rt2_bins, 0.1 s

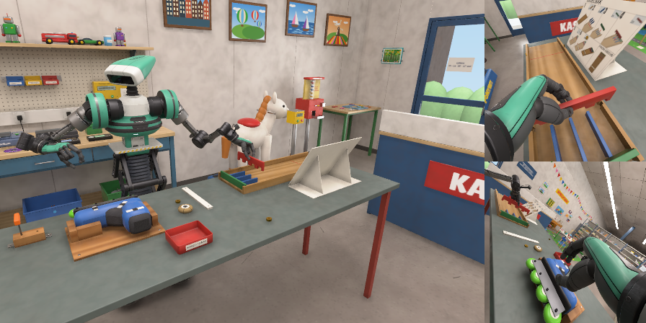R 401 -370 242, 35 47 -81, 47 66 59, 33, tips 15 23 124, 24 71 125, 6 71 125, -10 40 66, -21 39 60. L 505 499 145, 52 0 -85, 0 -100 0, 7, tips 16 -35 125, 24 -57 125, 7 -57 126, -10 -43 56, -22 -42 51. Base. Camera 1839 -482 697, -78 54 -33, 56 83 2

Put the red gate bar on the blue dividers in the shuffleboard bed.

0 128 128 128 128 128 128 166 128 128 128 128 128 128 128 128 128 128 128 128 128 128 128 129 130 122 128 128 130 255 128 128 128 128 128 128 128 128 128 128 128 128 128 128 128 128 128 128
